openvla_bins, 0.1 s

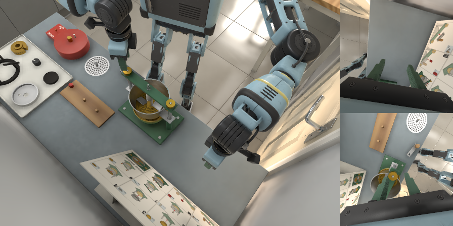R -146 -170 772, -4 43 90, 6 -90 43, 43. L 141 139 749, -2 43 90, -65 68 -34, 60. Base. Camera 884, 3 -43 -90

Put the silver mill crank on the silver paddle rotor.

127 124 129 128 121 116 100 128 128 128 128 128 128 138 128 128 128
